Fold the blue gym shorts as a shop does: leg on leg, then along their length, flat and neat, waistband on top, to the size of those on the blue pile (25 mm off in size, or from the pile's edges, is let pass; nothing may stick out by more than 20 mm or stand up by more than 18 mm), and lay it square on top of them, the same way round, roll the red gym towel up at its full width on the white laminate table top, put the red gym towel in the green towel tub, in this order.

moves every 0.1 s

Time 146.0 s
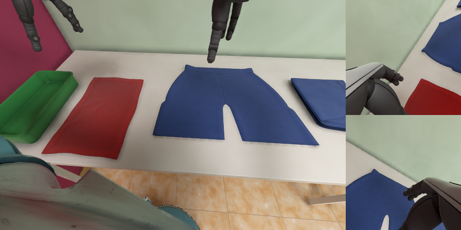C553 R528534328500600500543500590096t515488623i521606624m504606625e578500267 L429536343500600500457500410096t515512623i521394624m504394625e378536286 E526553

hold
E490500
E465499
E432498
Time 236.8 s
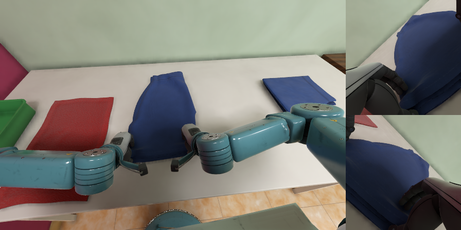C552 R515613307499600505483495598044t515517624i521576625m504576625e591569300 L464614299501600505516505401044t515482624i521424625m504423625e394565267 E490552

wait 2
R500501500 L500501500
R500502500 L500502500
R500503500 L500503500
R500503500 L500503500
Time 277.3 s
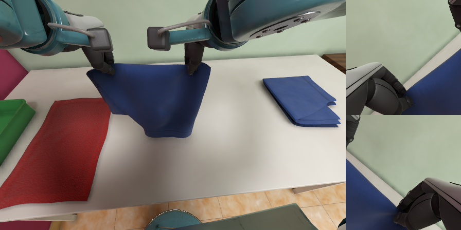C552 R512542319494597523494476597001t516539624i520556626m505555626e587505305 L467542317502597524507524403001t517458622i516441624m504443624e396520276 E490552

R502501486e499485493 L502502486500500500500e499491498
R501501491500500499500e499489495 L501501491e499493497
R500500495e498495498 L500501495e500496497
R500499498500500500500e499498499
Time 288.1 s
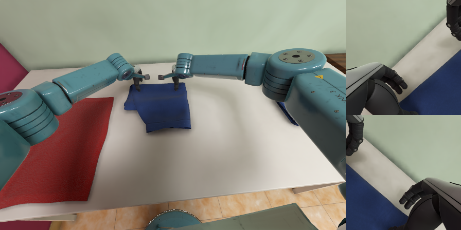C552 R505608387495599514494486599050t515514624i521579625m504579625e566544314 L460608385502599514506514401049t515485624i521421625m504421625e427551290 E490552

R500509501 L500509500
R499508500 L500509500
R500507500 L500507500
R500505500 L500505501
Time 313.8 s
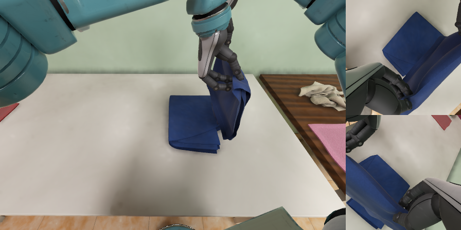C548 R543544367550586505414550506002t518540623i522557625m503557625e580514314 L540544322585552495552414496002t512462624i524447625m505443626e454509281 E484548

B491444512
B491448511
B492452510
B493456509
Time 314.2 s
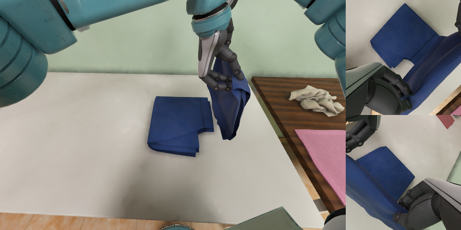C548 R543544367550586505414550506002t518540623i522557625m503557625e580514314 L540544322585552495552414496002t512462624i524447625m505443626e454509281 E484548

B493461509
B494467507
L499499499 B495472506
B496477505
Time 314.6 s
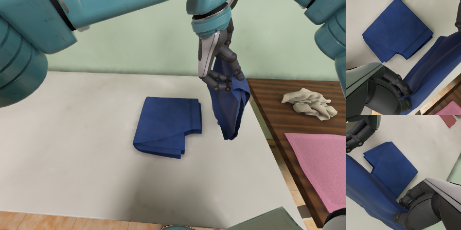C548 R543544367550586505414550506002t518540623i522557625m503557625e580514315 L540544322585552495552414496002t512462624i524447625m505443626e454509281 E484548

B497483504
B498489502
hold
hold
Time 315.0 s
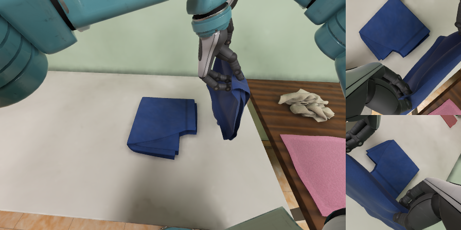C548 R543544367550586505414550506002t518540623i522557625m503557625e580514314 L540544322585552495552414496002t512462624i524447625m505443626e454509281 E484548

hold
hold
hold
hold
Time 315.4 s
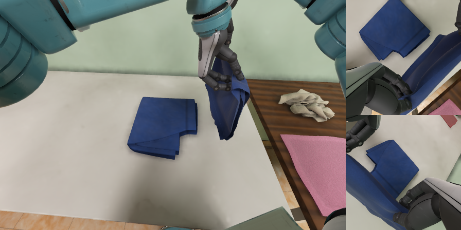C548 R543544367550586505414550506002t518540623i522557625m503557625e581514314 L540544322585552495552414496002t512462624i524447625m505443626e455509281 E484548

hold
hold
hold
hold
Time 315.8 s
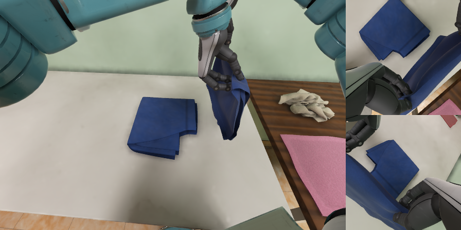C548 R543544367550586505414550506002t518540623i522557625m503557625e581514314 L540544322585552495552414496002t512462624i524447625m505443626e455509281 E484548

hold
hold
hold
hold
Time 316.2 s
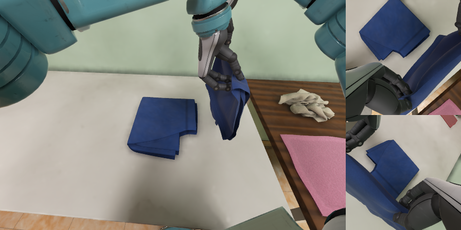C548 R543544367550586505414550506002t518540623i522557625m503557625e581514314 L540544322585552495552414496002t512462624i524447625m505443626e455509281 E484548

hold
hold
hold
hold
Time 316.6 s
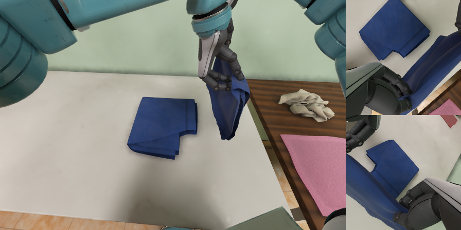C548 R543544367550586505414550506002t518540623i522557625m503557625e581514314 L540544322585552495552414496002t512462624i524447625m505443626e455509281 E484548

hold
hold
hold
hold
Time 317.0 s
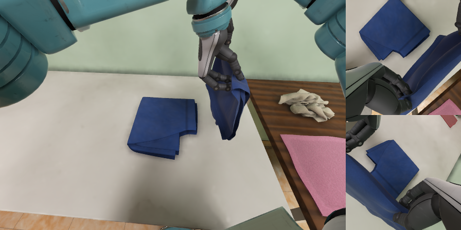C548 R543544367550586505414550506002t518540623i522557625m503557625e581514314 L540544322585552495552414496002t512462624i524447625m505443626e455509281 E484548

hold
hold
hold
hold
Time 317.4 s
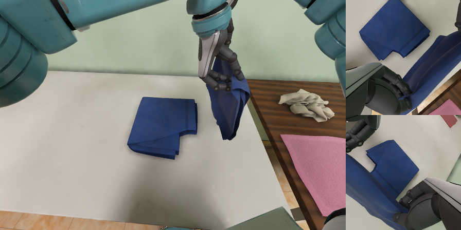C548 R543544367550586505414550506002t518540623i522557625m503557625e581514314 L540544322585552495552414496002t512462624i524447625m505443626e455509281 E484548

hold
hold
hold
hold
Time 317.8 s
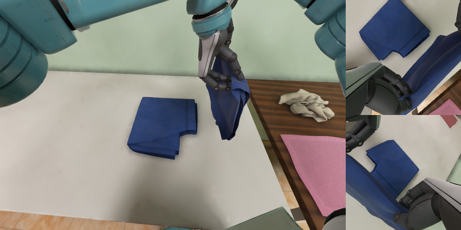C548 R543544367550586505414550506002t518540623i522557625m503557625e581514314 L540544322585552495552414496002t512462624i524447625m505443626e455509281 E484548

hold
hold
hold
hold
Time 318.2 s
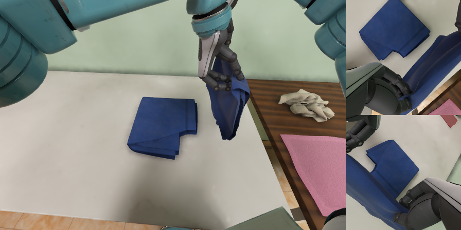C548 R543544367550586505414550506002t518540623i522557625m503557625e581514314 L540544322585552495552414496002t512462624i524447625m505443626e455509281 E484548

hold
R501502499 L501502500
R502504499 L502504499
R504508499 L503507499
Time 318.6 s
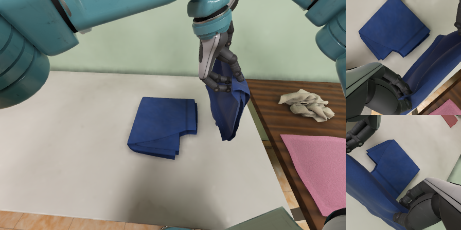C548 R543545366550586505414550506002t518540623i522557625m503557625e581515314 L540546322585552495552414496002t512462624i524447624m505443626e455509281 E484548

R504510499 L503510498
R503512498 L503513498
R502513498 L502514499499501500500
R501515499 L500514500
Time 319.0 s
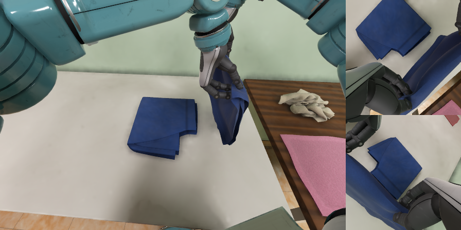C548 R545551366550586505414550506002t518540623i522557625m503557625e585518314 L541551322585552493552414497002t512462624i524447624m505443626e455512282 E484548

R500515500 L499514500
R498514500 L497515500
R496514500 L496514500
R494513501 L494513500
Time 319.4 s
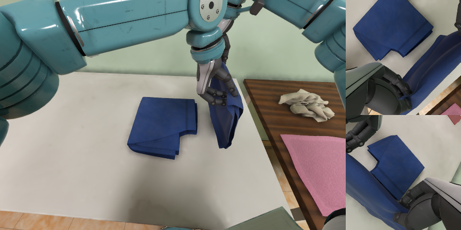C548 R544557366550586505414550506002t518540623i522557625m503557625e586521314 L540557322585552494552414496002t512462624i524447624m505443626e453515283 E484548

R492512501 L492512500
R489512500 L490512501
R489511500 L489511501
R489511501 L488510500
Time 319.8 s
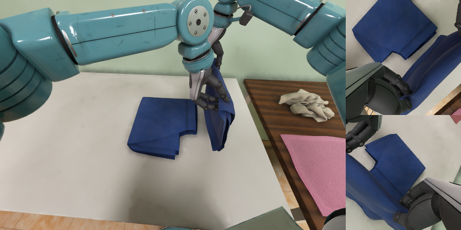C548 R540562366550586505414550506002t518540623i522557625m503557625e584523316 L536562322585552493552414496002t512462624i524447624m505443626e448518284 E484548

R489510501 L488509501
R489508501 L490509501e489502500
R491507501 L491508500e491500500
R493505500 L493505500
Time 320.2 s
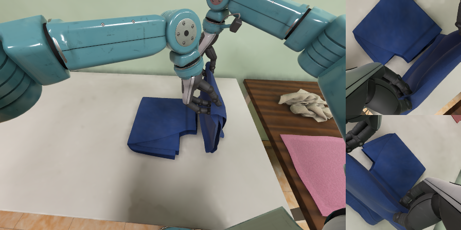C548 R535566366550586505414550506002t518540623i522557625m503557625e581525317 L532566322585552494552414496002t512462624i524447624m505443626e444519285 E484548

R495503500 L495503501
R497501501 L497502500
hold
R500500500
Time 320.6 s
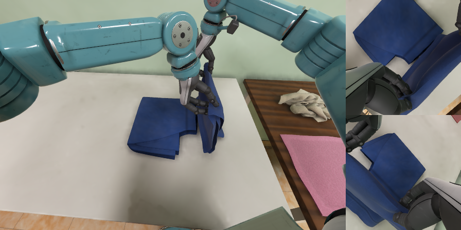C548 R534566367550586505414550506002t518540623i522557625m503557625e580525317 L531567323585552493552414496002t512462624i524447624m505443626e442519285 E484548

hold
hold
hold
hold
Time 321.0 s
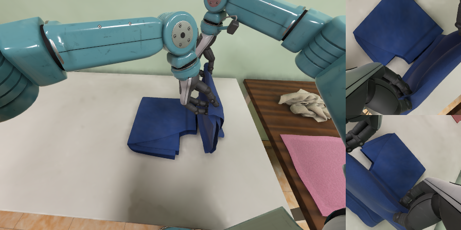C548 R534566367550586505414550506002t518540623i522557625m503557625e580525317 L531567323585552493552414496002t512462624i524447624m505443626e442519285 E484548

hold
hold
hold
hold
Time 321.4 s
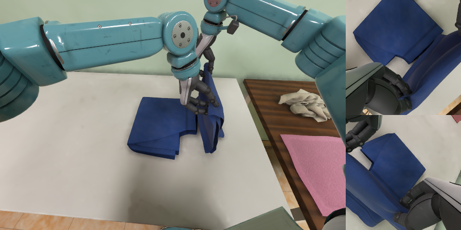C548 R534566367550586505414550506002t518540623i522557625m503557625e580525317 L531567323585552493552414496002t512462624i524447624m505443626e443519285 E484548

hold
hold
hold
R499501500500501500500 L499501500
R498503500 L498503500
